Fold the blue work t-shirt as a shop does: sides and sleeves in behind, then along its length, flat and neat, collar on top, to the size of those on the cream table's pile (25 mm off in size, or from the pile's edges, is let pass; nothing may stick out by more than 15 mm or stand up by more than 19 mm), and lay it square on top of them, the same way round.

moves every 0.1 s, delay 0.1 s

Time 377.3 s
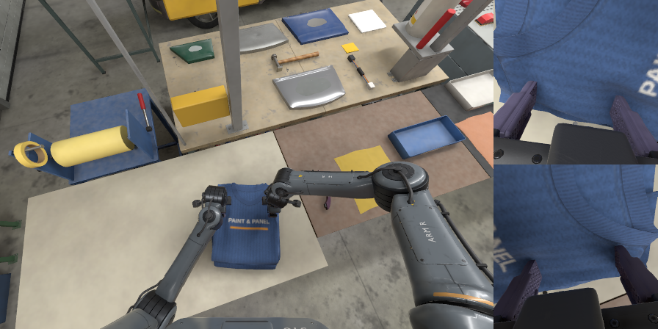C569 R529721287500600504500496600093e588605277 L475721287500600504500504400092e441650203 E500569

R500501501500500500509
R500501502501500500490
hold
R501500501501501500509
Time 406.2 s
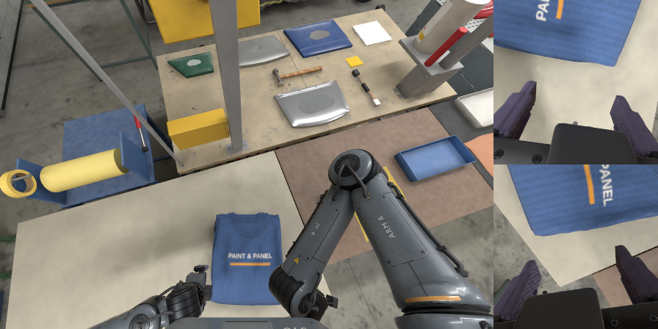C569 R537686216500600500500500600094e563602283 L465686215499600500499500400093e381622184 E500569

R500497509 L500498510
R501496514 L500497514500500499500
R502496517 L499497517
R502496518 L498496518
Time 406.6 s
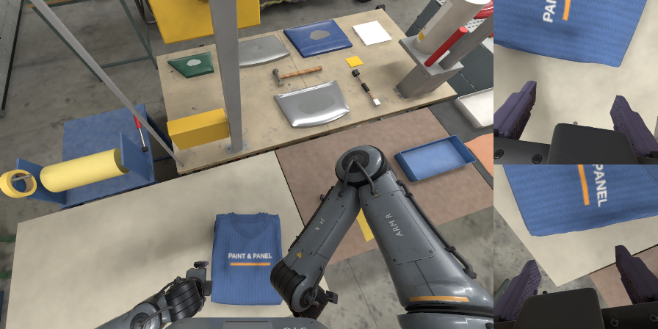C569 R537685219500600500500500600094e568598285 L465685218500600500499500400093e383623180 E500569

R502496518 L498496518
R501497515 L498497515
R501498511 L499498511
R500499506 L499499506
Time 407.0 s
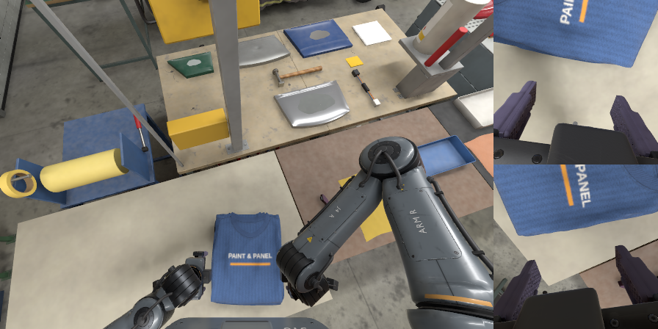C569 R538683227500600500500500600094e577592286 L465683226500600500499500400093e390626175 E500569

hold
hold
hold
R500499500
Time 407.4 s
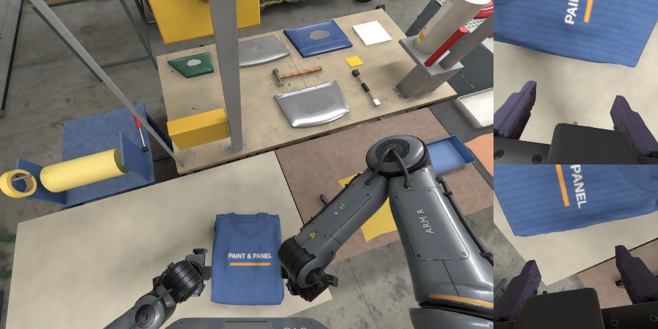C569 R538683228500600500500500600094e579591286 L464683227500600500499500400093e391627174 E500569

R500495500e496494501 L500495500e502494497
R500488500e496486501 L500488500e502487497
R500481500500499500500e498481501 L500481500e500481499
R500476500e498478501 L500476500e499479501
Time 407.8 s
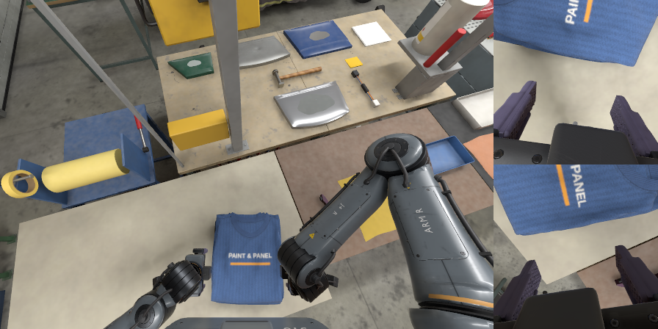C569 R538683228500600500500500600094e578590286 L464683227500600500500500400093e391627174 E500569

R500475500e498477501 L500475500e499479501
R500478500e499479500 L500478500e500479500
R500479500e499480500 L500479500e500479499
R500480500e499480500 L500480500e500480499
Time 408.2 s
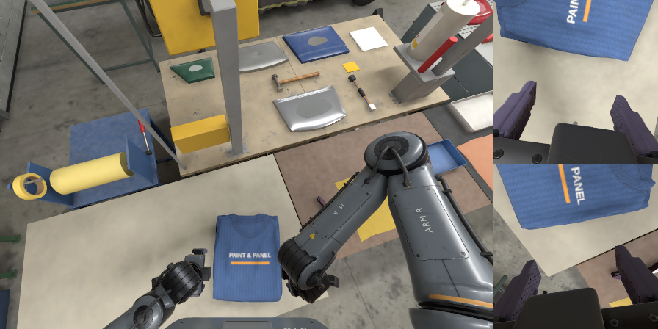C569 R538682228500600500500500600094e578589287 L464682227500600500499500400093e391627174 E500569

R500484500e501483499 L500484500e500480499
R500492500e503490498 L500492500e501484499
Le500493499
hold
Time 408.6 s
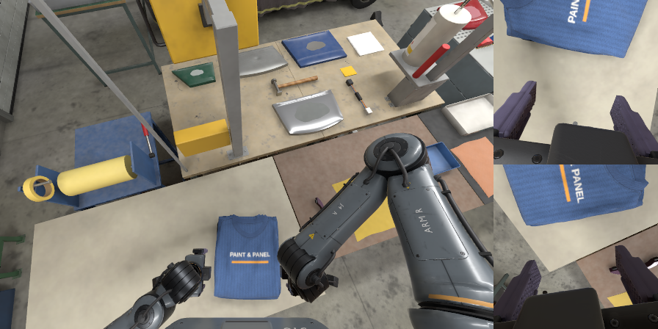C569 R538683228500600500500500600094e578590286 L464683227500600500499500400093e391627174 E500569

hold
hold
hold
hold
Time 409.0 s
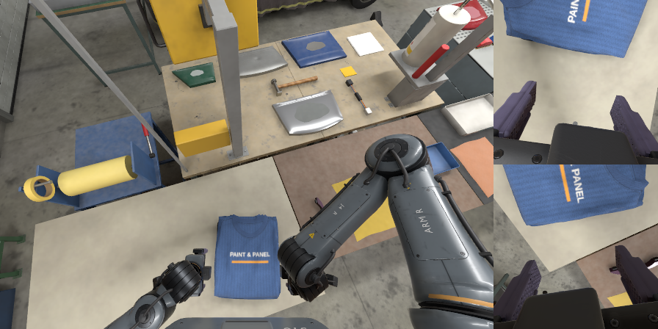C569 R538683228500600500500500600094e579590286 L464683227500600500499500400093e391627174 E500569

hold
hold
hold
hold
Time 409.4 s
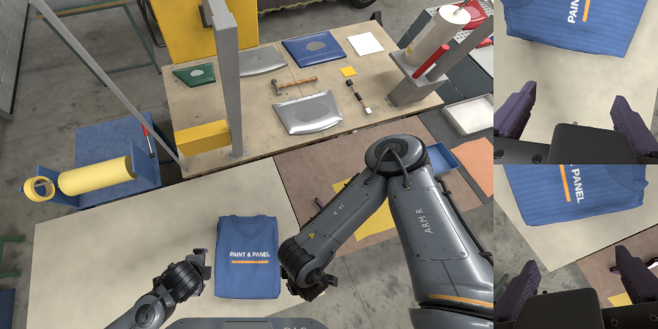C569 R538683228500600500500500600094e578590286 L464683227500600500499500400093e391627174 E500569

hold
hold
hold
hold
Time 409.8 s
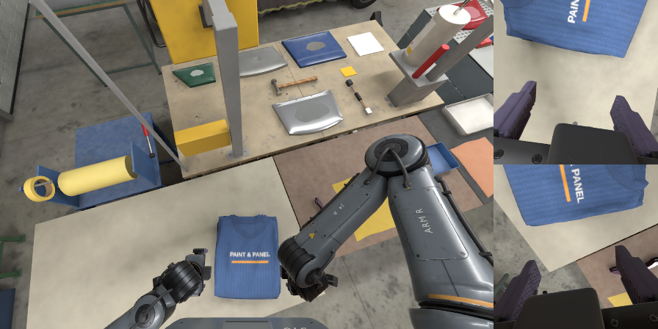C569 R538683228500600500500500600094e578590286 L464683227500600500499500400093e391627174 E500569

done
